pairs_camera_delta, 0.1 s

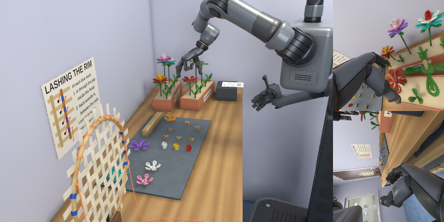R 466 -66 1434, -11 -3 -99, -80 59 7, 50, tips 17 13 124, 27 79 125, 6 80 125, -16 80 121. L 117 -192 1504, 6 91 41, 99 -10 8, 95, tips 17 9 123, 29 -103 125, 6 -103 124, -13 -40 67. Base. Camera 1491, -5 -91 -41

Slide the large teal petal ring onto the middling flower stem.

R: position x=+0 y=+0 z=+0 grip=+1 thumb thumb_x=+0 thumb_y=-1 thumb_z=+0 index index_x=+0 index_y=+0 index_z=+0 middle middle_x=+0 middle_y=+0 middle_z=+0 ring ring_x=+0 ring_y=+0 ring_z=+0 | L: position x=-28 y=-5 z=-28 rotation rx=-0.2 ry=-4.9 rz=-5.5 grip=-1 thumb thumb_x=+0 thumb_y=+0 thumb_z=+0 index index_x=+0 index_y=+0 index_z=+0 middle middle_x=+0 middle_y=+0 middle_z=+0 ring ring_x=+0 ring_y=+0 ring_z=+0 | base forward=+0 left=+0 turn_left=+0.0
